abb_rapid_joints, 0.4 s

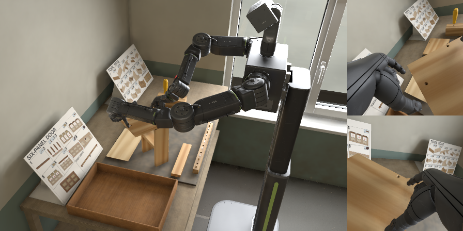R joints 93 -4 -113 86 54 -81 146, 535 102 1121, 20 27 -94, 78 -63 -1, 61, tips 13 -11 103, 13 89 104, 5 37 62, -8 34 55, -18 33 50. L joints 73 37 -70 47 109 -67 -33, 646 246 1140, -24 -25 -94, -77 64 3, 41, tips 13 -3 104, 13 -76 105, 5 -36 62, -8 -33 55, -18 -33 50. Torso joints 935. Base. Camera 62 1453 2134, 22 -78 -58, -96 -28 2
T_ROB_R: MoveAbsJ [92.7,-3.8,-113.3,86.1,54.1,-80.6,145.7], vmax, fine, tool0;
T_ROB_R: g_MoveTo 61.0;
T_ROB_R: Set_thumb [12.9,-10.7,103.1];
T_ROB_R: Set_index [13.0,89.1,103.8];
T_ROB_R: Set_middle [5.4,36.8,62.0];
T_ROB_R: Set_ring [-8.5,33.7,55.4];
T_ROB_R: Set_little [-17.8,32.9,50.0];
T_ROB_L: MoveAbsJ [73.1,36.7,-70.4,46.8,109.4,-67.0,-32.8], vmax, fine, tool0;
T_ROB_L: g_MoveTo 41.0;
T_ROB_L: Set_thumb [12.7,-2.7,104.5];
T_ROB_L: Set_index [12.8,-76.3,105.1];
T_ROB_L: Set_middle [4.9,-36.3,62.0];
T_ROB_L: Set_ring [-8.5,-33.4,55.1];
T_ROB_L: Set_little [-18.1,-32.7,50.0];
Set_torso [934.5];
Set_base [0.0,0.0,0.0];

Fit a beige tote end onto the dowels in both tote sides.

T_ROB_R: MoveAbsJ [91.6,-4.1,-112.1,84.7,53.1,-81.1,144.5], vmax, fine, tool0;
T_ROB_R: g_MoveTo 61.1;
T_ROB_R: Set_thumb [12.9,-10.9,103.6];
T_ROB_R: Set_index [13.1,89.0,104.3];
T_ROB_R: Set_middle [5.4,36.8,62.1];
T_ROB_R: Set_ring [-8.5,33.7,55.5];
T_ROB_R: Set_little [-18.1,32.9,49.6];
T_ROB_L: MoveAbsJ [73.6,36.9,-70.4,47.0,109.4,-67.4,-32.4], vmax, fine, tool0;
T_ROB_L: g_MoveTo 41.6;
T_ROB_L: Set_thumb [13.0,-2.4,104.4];
T_ROB_L: Set_index [12.9,-76.0,105.4];
T_ROB_L: Set_middle [4.9,-36.3,61.6];
T_ROB_L: Set_little [-17.6,-32.8,49.6];
Set_torso [933.0];
Set_base [-0.1,0.1,0.0];
